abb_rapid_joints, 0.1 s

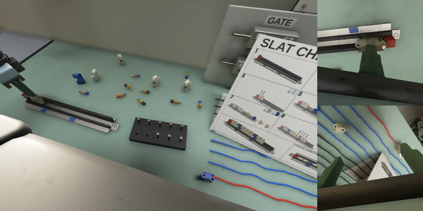R joints -7 79 59 107 88 -115 -51, 336 -576 156, 1 1 -100, -86 51 0, 110. L joints 104 99 -77 110 92 -88 -8, 356 550 73, 1 0 -100, 34 94 0, 0. Torso joints 393. Base. Head 17 54. Camera 187 20 436, 56 17 -81, 30 -95 0
T_ROB_R: MoveAbsJ [-6.8,78.8,59.3,106.6,88.1,-115.1,-51.4], vmax, fine, tool0;
T_ROB_R: g_MoveTo 110.0;
T_ROB_L: MoveAbsJ [103.9,98.5,-76.6,110.0,91.9,-88.2,-8.1], vmax, fine, tool0;
T_ROB_L: g_MoveTo 0.0;
Set_torso [392.7];
Set_base [0.0,0.0,0.0];
Set_head [17.3,54.4];

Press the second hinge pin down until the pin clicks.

T_ROB_R: MoveAbsJ [-6.8,79.1,59.3,106.7,88.3,-115.1,-51.1], vmax, fine, tool0;
T_ROB_L: MoveAbsJ [103.2,98.3,-77.6,109.7,91.6,-87.1,-8.3], vmax, fine, tool0;
T_ROB_L: g_MoveTo 0.1;
Set_head [17.3,54.2];
